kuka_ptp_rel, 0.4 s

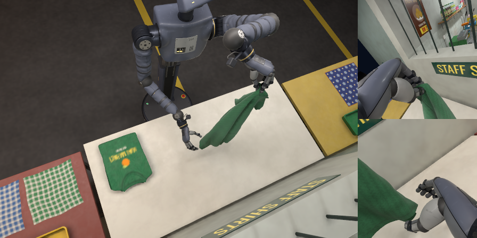R joints 8 4 -33 77 -46 -19 133, 583 8 176, 52 75 -41, 82 -57 0, 74, tips 15 2 124, 21 91 125, 4 91 125, -13 91 121, -28 93 108. L joints 137 13 -93 73 64 -113 94, 578 129 862, 45 18 -88, -52 -74 -42, 0, tips 14 -35 125, 22 -50 126, 2 -49 126, -13 -47 122, -27 -49 109. Torso joints 931. Base. Camera 865 -364 1584, -31 19 -93, 27 96 11

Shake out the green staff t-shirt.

R: PTP_REL {A1 4.89, A2 -8.91, A3 3.92, A4 -14.40, A5 -18.33, A6 4.67, A7 12.77}
L: PTP_REL {A1 0.07, A2 -0.22, A3 0.02, A4 -0.16, A5 0.02, A6 -0.08, A7 -0.02}
